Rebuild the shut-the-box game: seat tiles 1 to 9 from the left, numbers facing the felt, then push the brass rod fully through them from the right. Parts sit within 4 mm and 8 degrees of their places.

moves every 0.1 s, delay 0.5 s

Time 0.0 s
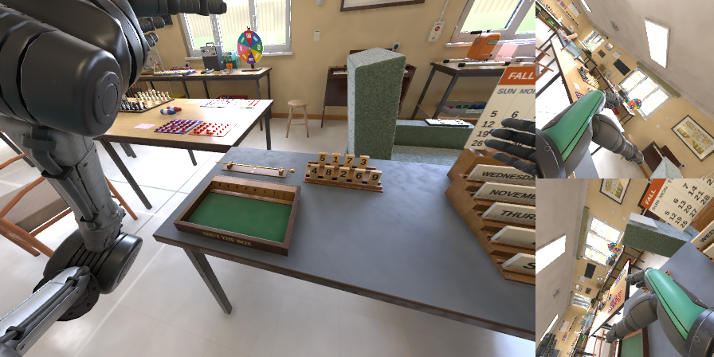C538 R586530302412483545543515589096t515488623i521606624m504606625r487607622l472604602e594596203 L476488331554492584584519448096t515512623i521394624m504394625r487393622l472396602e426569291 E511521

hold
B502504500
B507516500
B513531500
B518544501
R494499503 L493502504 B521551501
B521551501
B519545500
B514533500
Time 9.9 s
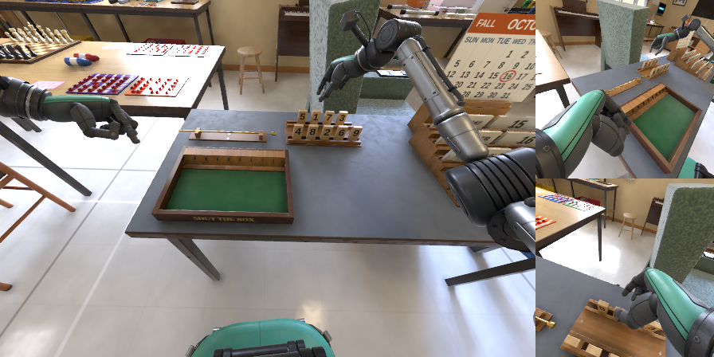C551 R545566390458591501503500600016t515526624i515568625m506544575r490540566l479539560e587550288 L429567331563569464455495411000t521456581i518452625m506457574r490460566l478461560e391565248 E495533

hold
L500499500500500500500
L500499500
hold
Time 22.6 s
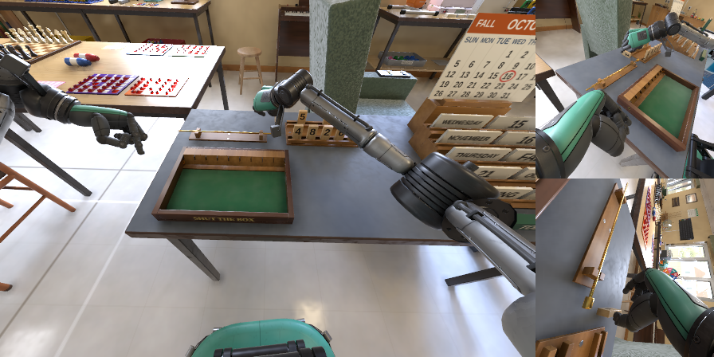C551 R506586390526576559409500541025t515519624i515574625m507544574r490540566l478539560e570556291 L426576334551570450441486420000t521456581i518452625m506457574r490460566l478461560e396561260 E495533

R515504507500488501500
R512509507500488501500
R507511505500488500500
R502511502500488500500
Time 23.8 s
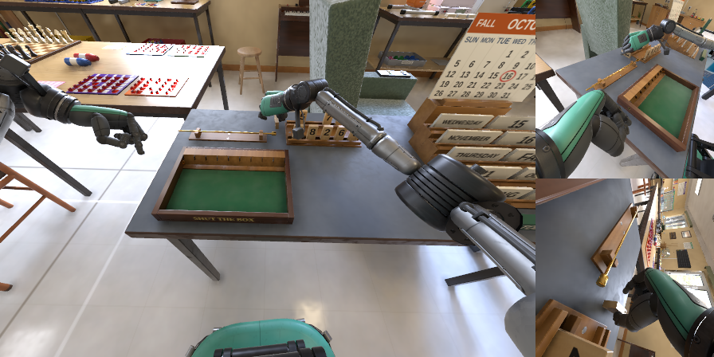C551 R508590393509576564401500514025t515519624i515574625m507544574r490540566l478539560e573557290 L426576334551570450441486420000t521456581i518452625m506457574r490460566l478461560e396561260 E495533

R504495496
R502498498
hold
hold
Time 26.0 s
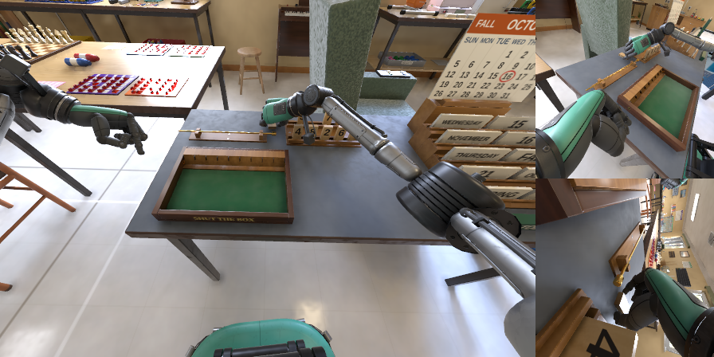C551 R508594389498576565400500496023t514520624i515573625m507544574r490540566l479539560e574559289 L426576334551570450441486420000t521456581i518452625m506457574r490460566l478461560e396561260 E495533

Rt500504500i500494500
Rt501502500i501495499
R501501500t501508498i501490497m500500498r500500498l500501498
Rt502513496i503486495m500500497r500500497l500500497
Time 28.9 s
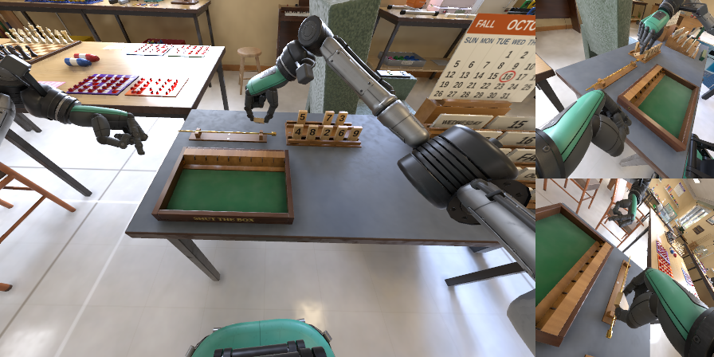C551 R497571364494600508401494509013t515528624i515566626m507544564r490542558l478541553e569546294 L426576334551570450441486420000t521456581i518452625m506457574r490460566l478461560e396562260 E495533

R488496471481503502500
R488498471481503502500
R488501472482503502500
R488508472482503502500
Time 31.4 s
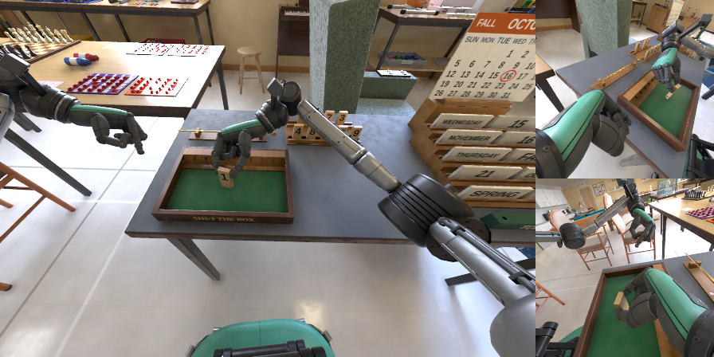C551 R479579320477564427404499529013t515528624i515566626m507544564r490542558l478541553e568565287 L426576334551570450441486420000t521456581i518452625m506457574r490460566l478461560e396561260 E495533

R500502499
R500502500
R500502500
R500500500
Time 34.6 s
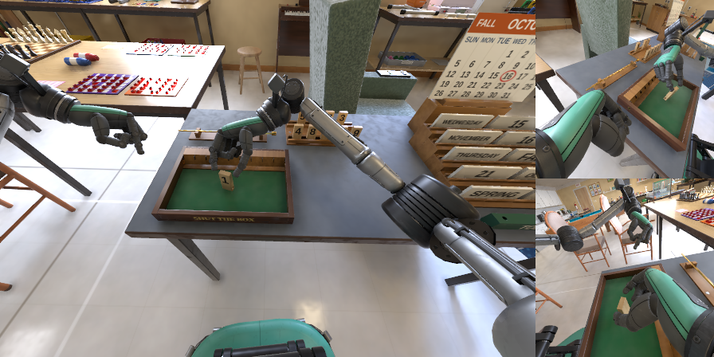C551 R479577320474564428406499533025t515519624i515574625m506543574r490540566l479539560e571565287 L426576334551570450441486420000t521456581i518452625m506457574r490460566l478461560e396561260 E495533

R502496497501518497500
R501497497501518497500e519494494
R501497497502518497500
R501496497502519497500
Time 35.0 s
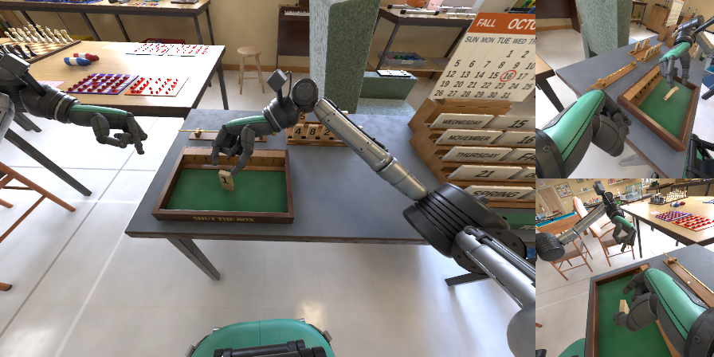C551 R479574320461567437416502554025t515519624i515574625m506543574r490540566l479539560e580567283 L426576334551570450441486420000t521456581i518452625m506457574r490460566l478461560e396561260 E495533

R501497497501519497500
R501498497501518497500
R501499498501518497500
R500500497502519497500i500499500
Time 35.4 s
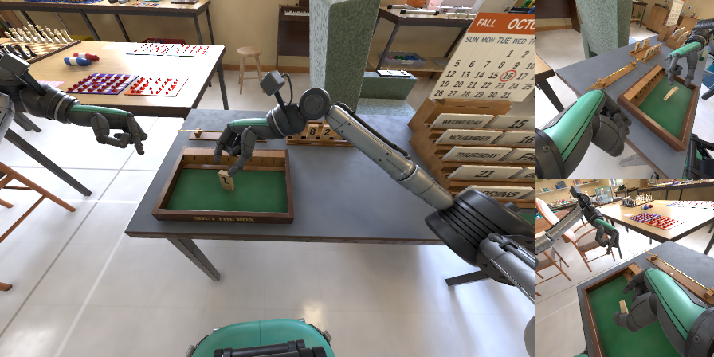C551 R479573319448571452435504576025t515519624i515574625m506543574r490540566l479539560e588566280 L426576334551570450441486420000t521456581i518452625m506457574r490460566l478461560e396561260 E495533

R500500497502519497500t500505500i500495500
R500500497501518497500
R500500497501518497500i500495500
R500501497501519497500
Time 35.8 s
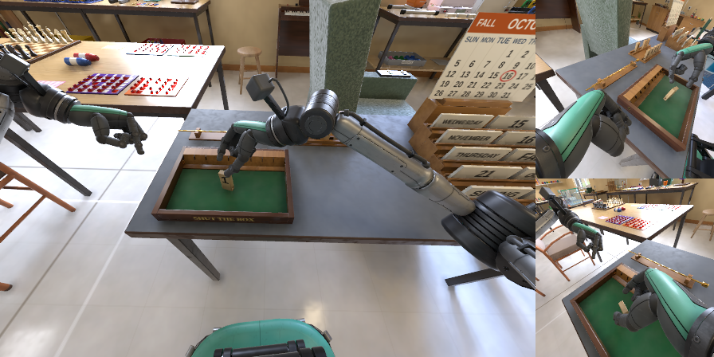C551 R479572319441574468458505590025t515519624i515574625m506543574r490540566l479539560e593564278 L426576334551570450441486420000t521456581i518452625m506457574r490460566l478461560e396561260 E495533

R499500497502519497500t501507499i501492498m500500498r500500499l500501498
R499500497502519496500t500501500i500498500m499500500r500500501l500501500e481501509
R499500497501518496500t500505499i500495499m500500499r500500499l500500499
R499500498501517497500t499498501i499504501m500500501r500500501l500499501
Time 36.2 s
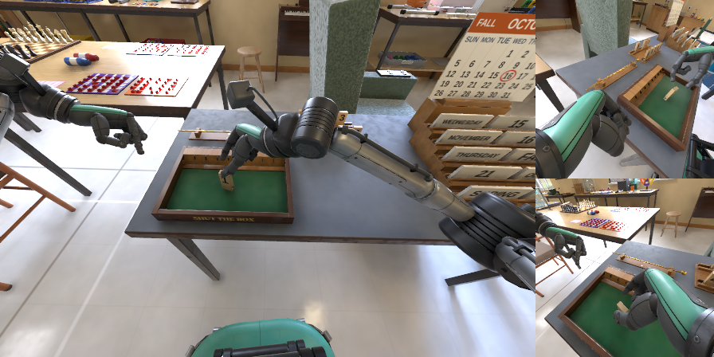C551 R479572318438577486483504598019t515523624i515571625m506543574r490540566l479539560e591565279 L426576334551570450441486420000t521456581i518452625m506457574r490460566l478461560e396561260 E495533

R499500498501514498500
R500500498501510498500l500500501
R500500499501505499500t500499500i500501500
hold
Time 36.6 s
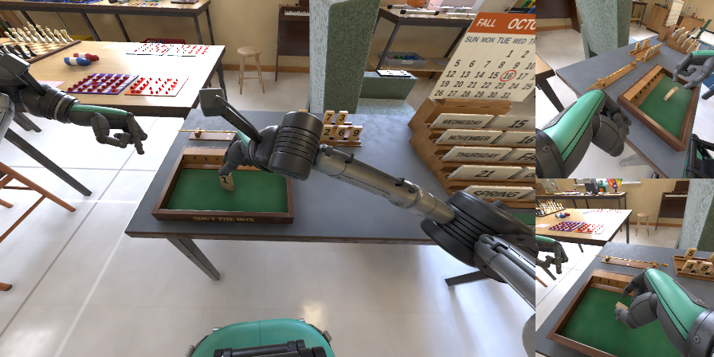C551 R479572318440580505510502599012t516528624i516565625m506543573r490540565l479540559e585567281 L426576334551570450441486420000t521456581i518452625m506457574r490460566l478461560e396561260 E495533

hold
hold
R500509499499501500500
R500518499499502500500t500503500i500497500
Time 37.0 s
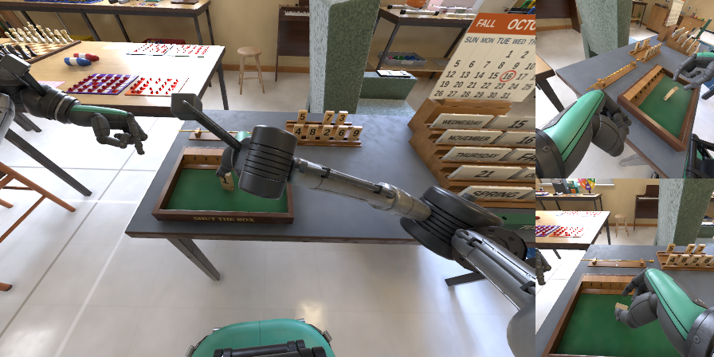C551 R479572318444581517528500596015t515526625i515568625m506543574r490540566l479539559e577567284 L426576334551570450441486420000t521456581i518452625m506457574r490460566l478461560e396561260 E495533

R501523499t500506500i500495500e504507495
R501520500500502500500i500495500e505505495
R500512500t500505500i500495500
R500504500t500505500i500495500
Rt500505500i500495500
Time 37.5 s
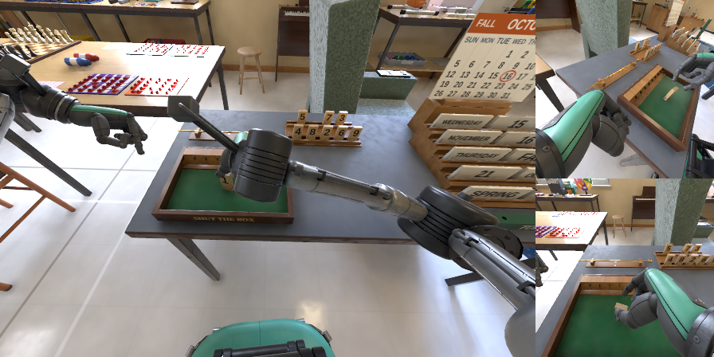C551 R479573318445582519531499595016t515525624i515568625m506543574r490540566l479539560e577568284 L426576334551570450441486420000t521456581i518452625m506457574r490460566l478461560e396561260 E495533

Rt500505500i501494500
Rt500501500i500497500
R500498500t501505498i501495498r500500499l500500499
R500491500t501509496i501491496m500500497r500500497l501500497
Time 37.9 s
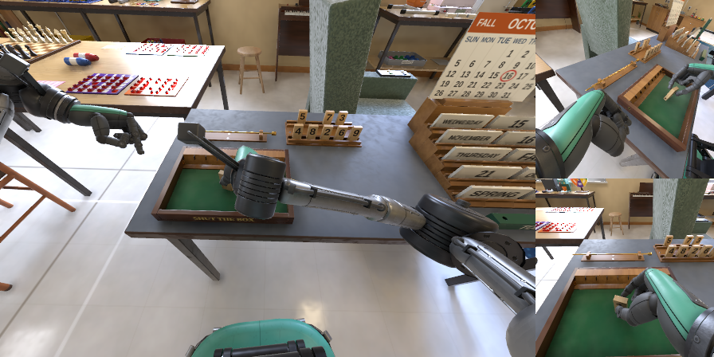C551 R480581318446582519534500594008t515531624i515563626m506543574r490540566l479539560e578570281 L426576334551570450441486420000t521456581i518452625m506457574r490460566l478461560e396561259 E495533

R497483502499499500500t501513496i502489496
R488483509495494501500t501512496m500500497r500500497l501501497
R477488518492489502500m500500497r500500497l501500497
R471493524490487503500m500500497r500500497l500500498
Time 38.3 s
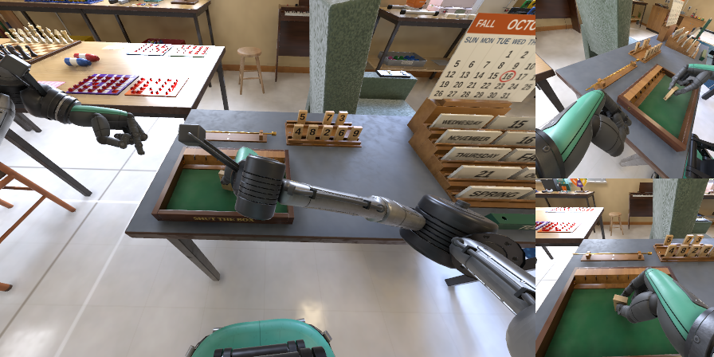C551 R480582318446582519534500594002t515534625i516559626m506543574r490540566l479539560e578571281 L426576334551570450441486420000t521456581i518452625m506457574r490460566l478461560e396561260 E495533

R468496526489486503500t501510497m500500497r500500497l500500498e480490511
R467497526488485504500
R468498526488485504500m500500497r500501497l500501498
R468501526489486503500
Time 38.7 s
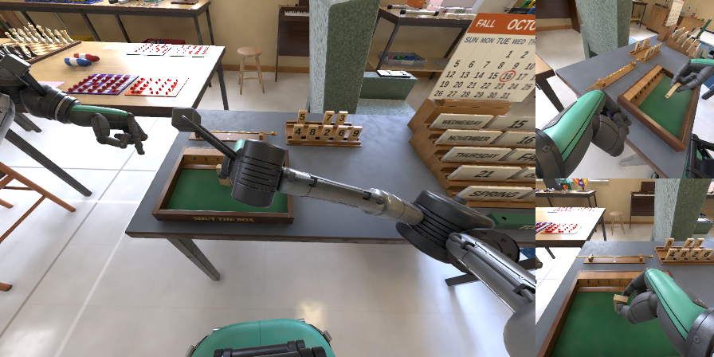C551 R478577319445582516531503595000t515536624i516558625m506544571r490540563l479539557e576569283 L426576334551570450441486420000t521456581i518452625m506457574r490460566l478461560e396561260 E495533

R470503525491488503500
R477508519494493502500m500500497r499501499l500501499
R486511513498497501500
R494508506
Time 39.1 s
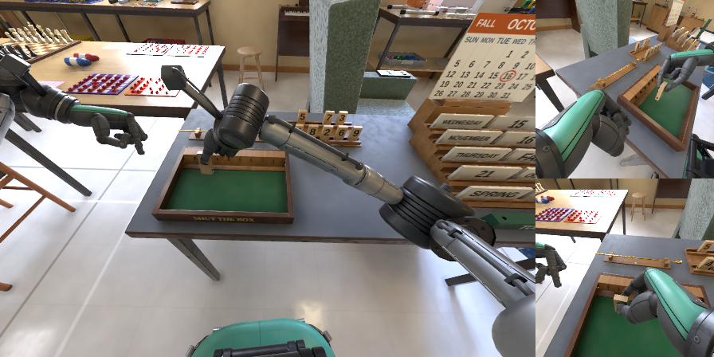C551 R465575329441580491512519598000t515536624i516558626m506544568r491540560l479540554e567565288 L426576334551570450441486420000t521456581i518452625m506457574r490460566l478461560e396561260 E495533

Rm500501499r500501499l500501499
R500500500
hold
R499501500
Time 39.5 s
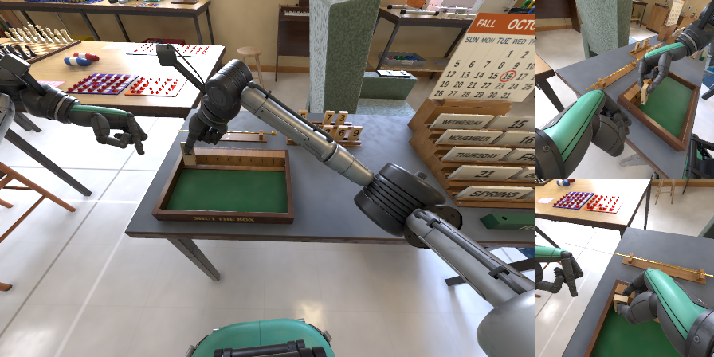C551 R454576337441576472495532595000t515536624i516558626m507544565r491541557l479540552e555561290 L426576334551570450441486420000t521456581i518452625m506457574r490460566l478461560e396561260 E495533

R497503500502501500500
R496505501504502500500
R497504502504501500500
R499503502
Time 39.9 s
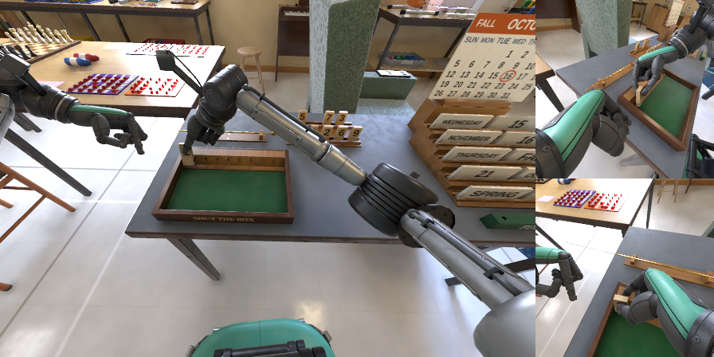C551 R451578339441576471494532595001t515536624i516558626m507545563r490542556l478542551e553561290 L426576334551570450441486420000t521456581i518452625m506457574r490460566l478461560e396561260 E495533

R501502502
R501502502500502499500
R501502503500508497500
R499502503500513496500
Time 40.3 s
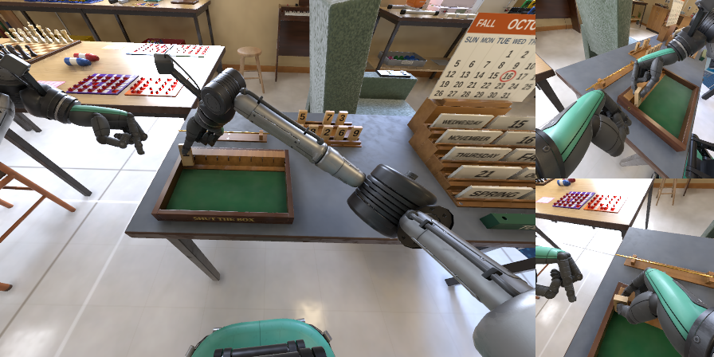C551 R450579339441576473495529595001t515536624i516558626m507545563r490542556l478542551e553562290 L426576334551570450441486420000t521456581i518452625m506457574r490460566l478461560e396561260 E495533

R499502501500510497500
R499502500
hold
R500500500499500500500
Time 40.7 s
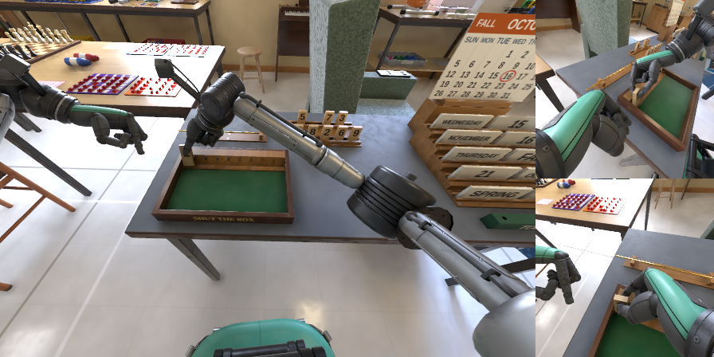C551 R450581340441577475495528596001t515536624i516558626m507545563r490542556l478542551e553562290 L426576334551570450441486420000t521456581i518452625m506457574r490460566l478461560e396561260 E495533

hold
hold
R500500499t501508498i501492497r500501500
R500499499t500503499i500497499
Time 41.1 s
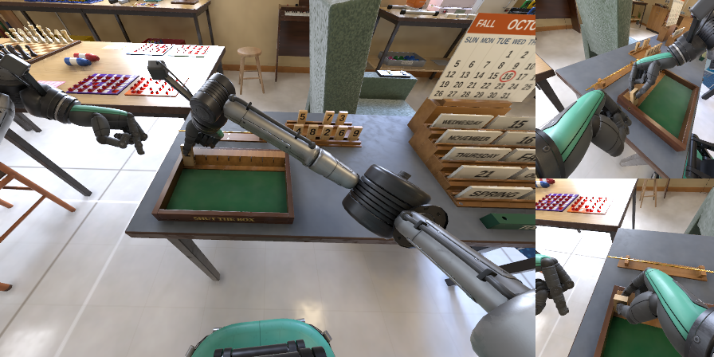C551 R450582342442579482509528596001t515536624i516558626m507545563r490542556l478542551e551562290 L426576334551570450441486420000t521456581i518452625m506457574r490460566l478461560e396561260 E495533

R500498499t500499500i500501500r500499500
R500496500t500499500i500501500r500499500
R501489503t500498500i500502500
R504482507501500500500t500498500i500502500e501488505
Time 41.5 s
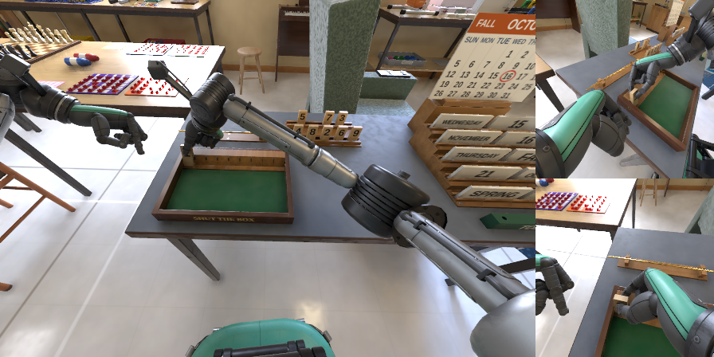C551 R450582342442579482509529595001t515536624i516558626m507545563r490542556l478542551e550561290 L426576334551570450441486420000t521456581i518452625m506457574r490460566l478461560e396561260 E495533

R517479511502500499500t500495500i499506500m500500502r500500501l500499501e512488506
R534481514503499498500t500493500i499508500r500498503
R548487515503499498500t500494500m500499507r500499506l501498505
R554492514504499497500m500499504l500499503
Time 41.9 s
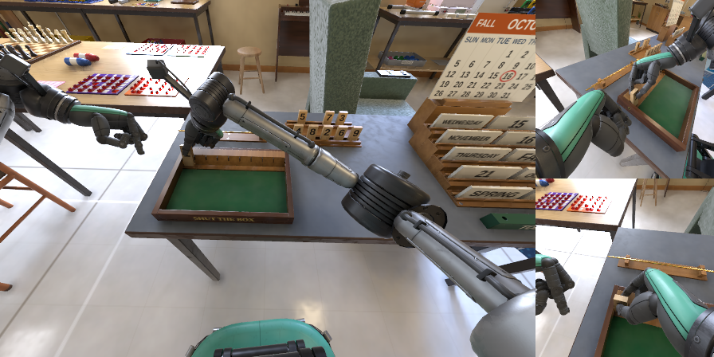C551 R450581341442579482509529595003t515534624i516560626m507545563r490542556l478542551e550561290 L426576334551570450441486420000t521456581i518452625m506457574r490460566l478461560e396561260 E495533

R556496513504499497500m500499506r500500503l501499505
R556497513504498497500m500500505r500500502l500499504e543500493
R556497513504498497500m499500505r500500502l501499504e542498491
R556497513505498497500r500500502l500500502e540498489
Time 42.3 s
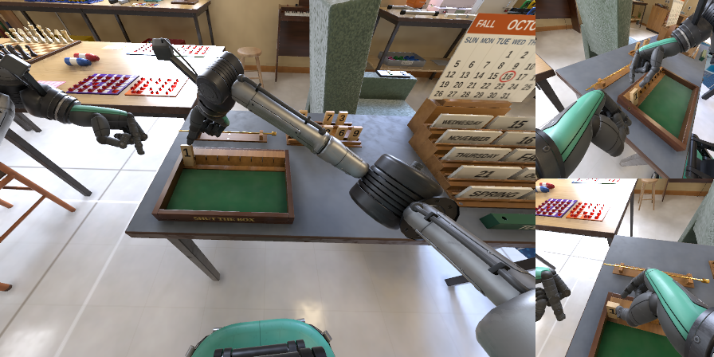C551 R455575345443580483509527596009t515531624i515564626m507545564r490541557l478542551e555558292 L426576334551570450441486420000t521456581i518452625m506457574r490460566l478461560e397562260 E495533

R557496513505499497500r500500502e538498487
R556496513504499497500m500500501r500500502e536497486
R556496513504498497500
R556497513504498497500
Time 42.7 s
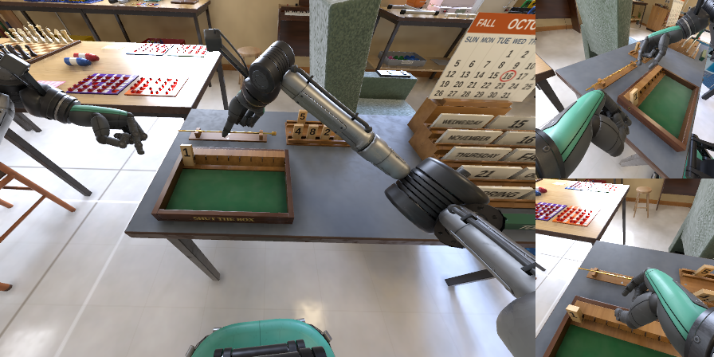C551 R479572351446583487509521597015t515526624i515569626m507543571r490540563l479539557e571558290 L426576334551570450441486420000t521456581i518452625m506457574r490460566l478461560e396561260 E495533

R556497513504498497500
R555499512504499497500
R552501512504499497500
R550504512504499497500
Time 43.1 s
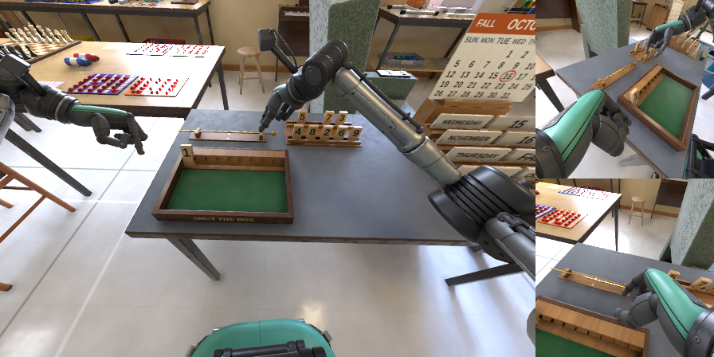C551 R503571357450586492507513599015t515526624i515569626m506543574r490540565l478539559e587557285 L426576334551570450441486420000t521456581i518452625m506457574r490460566l478461560e396561260 E495533

R547506511504499498500e520495484
R544507510504499498500
R535507507503499498500
R524505505
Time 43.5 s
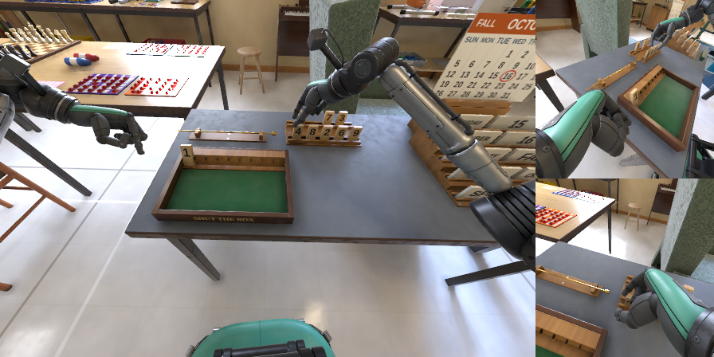C551 R526570362454589496505508600015t515526624i515569626m506543574r490540566l478539559e599556278 L426576334551570450441486420000t521456581i518452625m506457574r490460566l478461560e396561260 E495533

R512502503
hold
hold
hold
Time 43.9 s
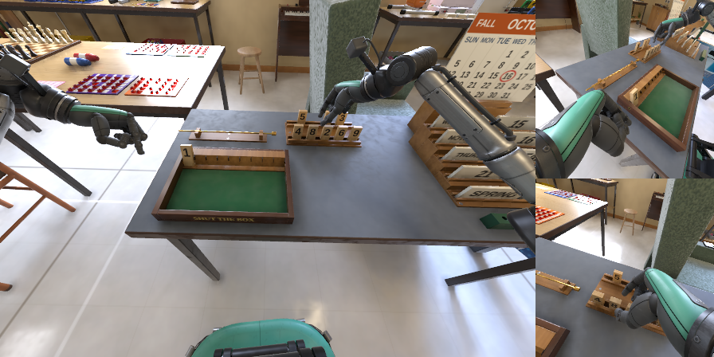C551 R546573367457590500504502600015t515526624i515569626m506543574r490540566l478539559e607554272 L426576334551570450441486420000t521456581i518452625m506457574r490460566l478461560e396561260 E495533

hold
R499509500
R499518501500499499500t500502500i500496500
R499523501t500505500i500494500
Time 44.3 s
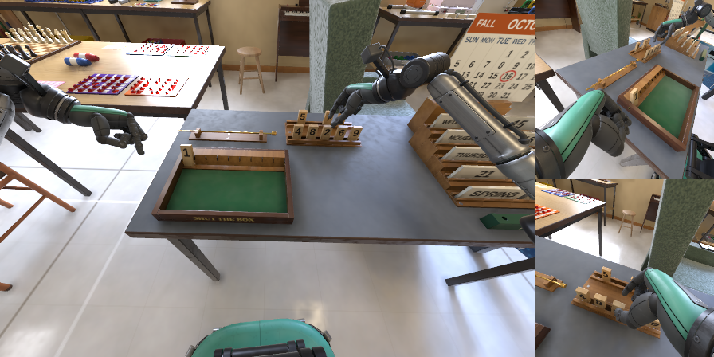C551 R552574369458591501503501600015t515526624i515569626m506543574r490540566l478539559e609554270 L426576334551570450441486420000t521456581i518452625m506457574r490460566l478461560e396561260 E495533

R499520502i500494500
R499513501t500504500i500493500
R500504500t500504500i501493500
Rt500504500i501493500
Rt500504500i501493500
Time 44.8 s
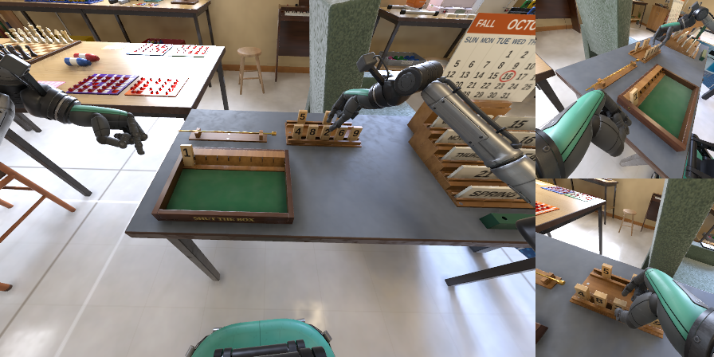C551 R552578369458591501503501600015t515526624i515568626m506543574r490540566l478539559e608555270 L426576334551570450441486420000t521456581i518452625m506457574r490460566l478461560e396561260 E495533

Rt500501500i500497499
R500498500t501505498i501493497m500500499r500500499l500500499
R500491500t501509497i502489495m500500497r500500497l501500497
R500480500t502514495i502491495
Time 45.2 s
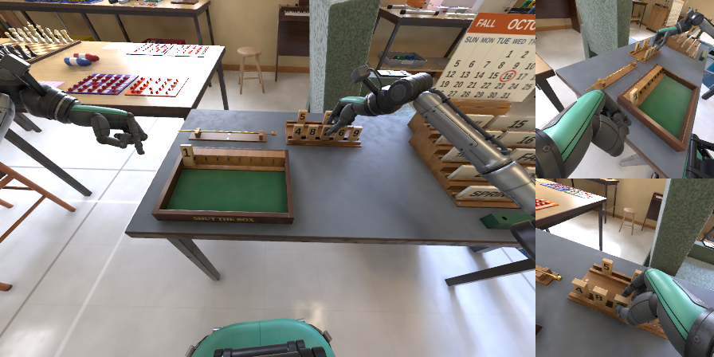C551 R552583369458591501502501600004t515532624i516559626m506543574r490540566l478539559e608557269 L426576334551570450441486420000t521456581i518452625m506457574r490460566l478461560e396561260 E495533

R500463499m500500497r500500497l501501497
R497453498499500500500t501515496i502487496m500500497r500500497
R481460493498499500500t501513497m500500497r500500497l500500498e493486514
R463477488496499500500i502485495m500500497r500500497l500500498e488491515
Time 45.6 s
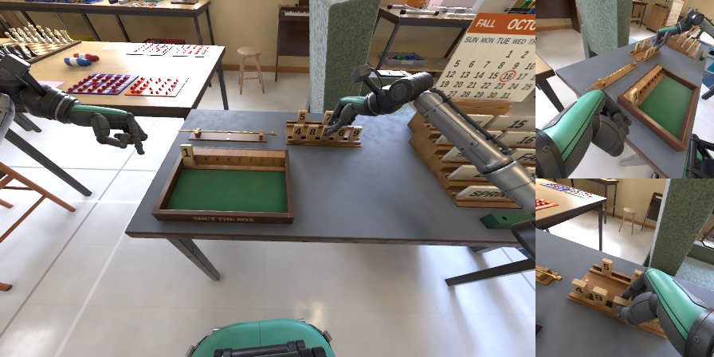C551 R552583369458591501503501600003t515531625i516555626m506543574r490540566l478539559e608557269 L426576334551570450441486420000t521456581i518452625m506457574r490460566l478461560e396561260 E495533

R450491484495499500500e484498516
R446498483494499500500m500500497r500501497l500501498
R444501482494498500500
R444501482494498501500m500500497l500501498
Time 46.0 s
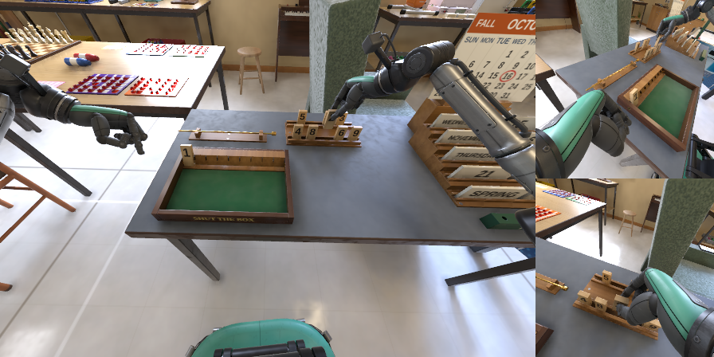C551 R551568369458591500503501600000t515535624i516557626m506543570r490540561l479540555e607553272 L426576334551570450441486420000t521456581i518452625m506457574r490460566l478461560e396561260 E495533

R444501481494498501500r499501499
R444502481494498501500
R444501481495499500500m500501498r499501499e469498516
R444501482495499500500e467497516
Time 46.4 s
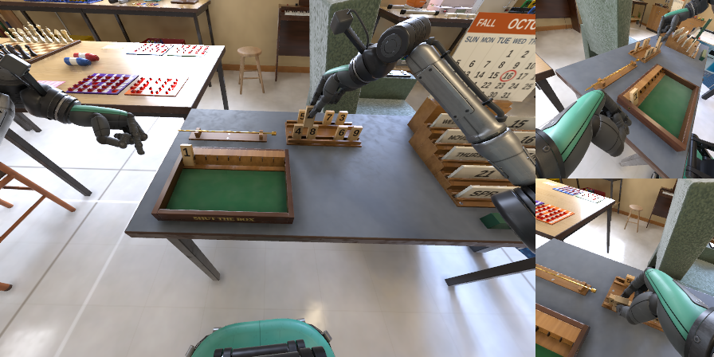C551 R531564362459591493501509600001t514534624i516556626m506544566r491541558l479541553e601551278 L426576334551570450441486420000t521456581i518452625m506457574r490460566l478461560e396561260 E495533

R444501482494498501500e464497515
R444503482494498501500
R444501482494499501500
R445502481495499500500
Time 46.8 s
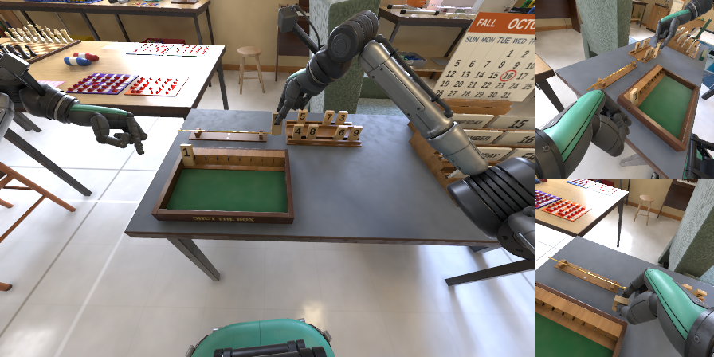C551 R508565354458589484498517599001t514534624i516556626m506544564r490542557l478541551e590553285 L426576334551570450441486420000t521456581i518452625m506457574r490460566l478461560e396561260 E495533

R446504482495499500500
R449508484495499501500
R461518489496499501500
R474526494498499501500
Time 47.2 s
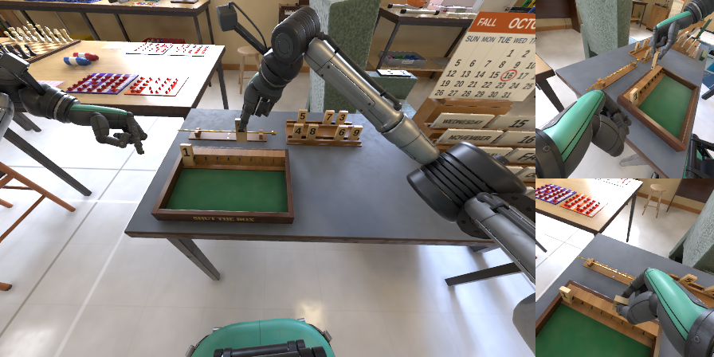C551 R484565347458587476496525597001t514534624i516556626m506545563r490542556l478541551e575552291 L426576334551570450441486420000t521456581i518452625m506457574r490460566l478461560e396561259 E495533

R487528499e493508497
R495523501500500500500
R500512501
hold
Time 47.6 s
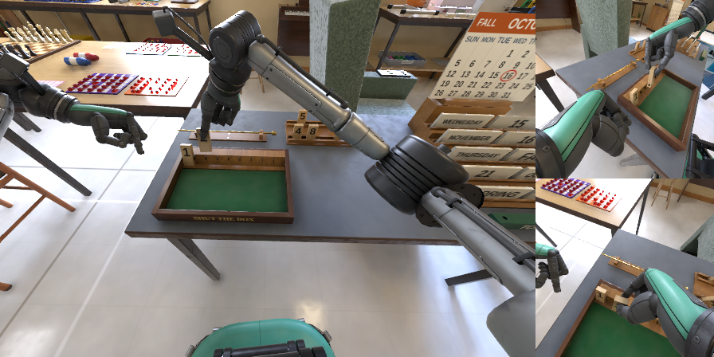C551 R463568340458585469494532595001t514534624i516556626m506545563r490542556l478541551e558551294 L426576334551570450441486420000t521456581i518452625m506457574r490460566l478461560e396561260 E495533

hold
hold
hold
hold
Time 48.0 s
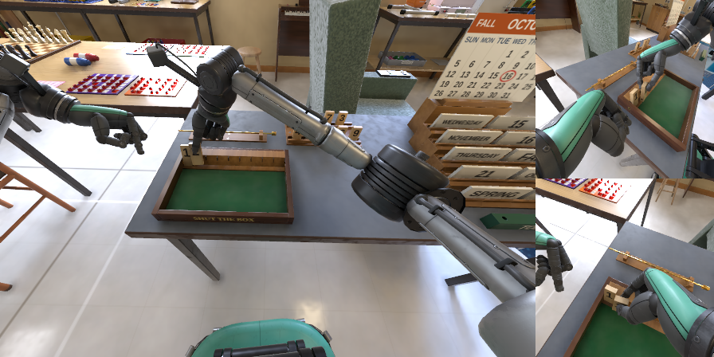C551 R458578339458585467494533594001t514534624i516556626m506545563r490542556l478541551e553554293 L426576334551570450441486420000t521456581i518452625m506457574r490460566l478461560e396561260 E495533

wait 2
R500502502
R500505504
R501505504t503513496r500501499
R501502504500501499500
R501501503500507497500
R500501503500513495500
R499503501500511496500
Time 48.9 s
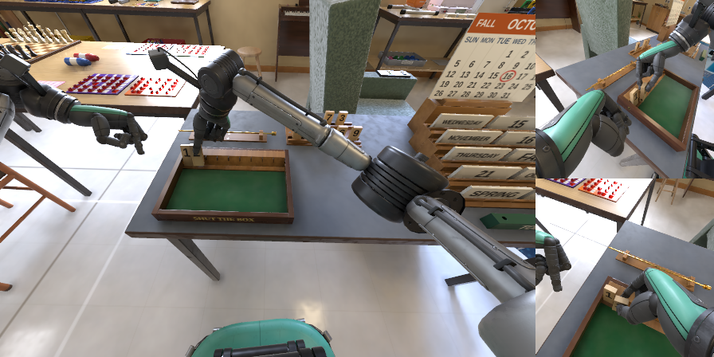C551 R458579340458585468494533594001t514534624i516556626m506545563r490542556l478541551e553554293 L426576334551570450441486420000t521456581i518452625m506457574r490460566l478461560e396561260 E495533

R499503500
R500502500499501500500
hold
hold
